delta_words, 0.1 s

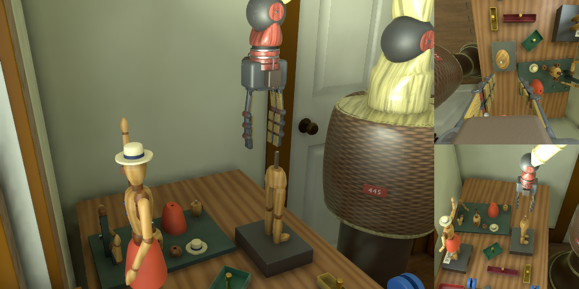R 101 287 789, 0 100 -1, -91 -1 -41, 55. Base. Camera 577, 0 36 93, 100 1 0

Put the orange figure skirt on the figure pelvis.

R left 42 down 22 away 33 tipaway 1 ccw 1 open 17 B500500500
